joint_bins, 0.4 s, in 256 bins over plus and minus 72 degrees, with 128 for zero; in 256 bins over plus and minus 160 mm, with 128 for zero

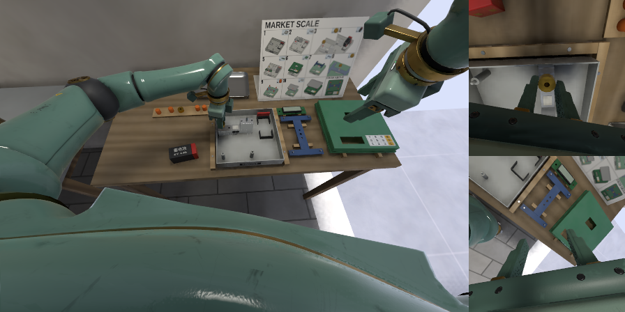R joints 100 55 -78 130 -137 116 -34, 425 -209 310, 34 0 -94, 88 -34 32, 62. L joints 71 28 -80 89 -146 106 115, 496 133 81, 1 1 -100, 100 -1 1, 27. Torso joints 351. Base. Camera 123 12 566, 44 8 -90, 19 -98 0

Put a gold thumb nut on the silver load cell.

128 128 128 128 128 128 128 143 128 128 128 128 128 128 128 42 128 128 128 128
